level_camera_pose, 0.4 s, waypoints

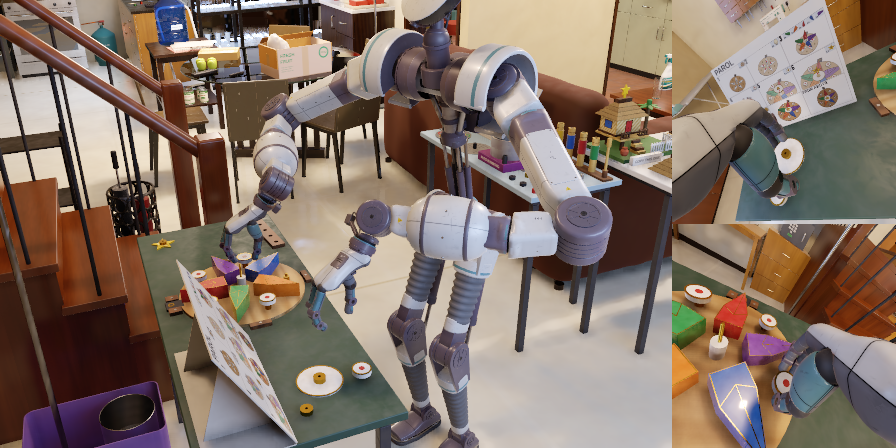R -315 968 1806, 0 100 -1, -100 0 -7, 40, tips 21 26 153, 30 87 155, 5 88 155. L -34 881 1339, 0 100 1, 80 -1 60, 66, tips 21 -15 153, 30 -101 154, 6 -101 155. Camera 1819, -1 43 90, 100 3 0
R421742701500600499400500493040t500500500i500500500m500500500 L491720585500600501580499560066t500500500i500500500m500500500

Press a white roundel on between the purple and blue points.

R421739702500600499400500493057t500493500i500509500m500508500 L502730575500600500532500595066
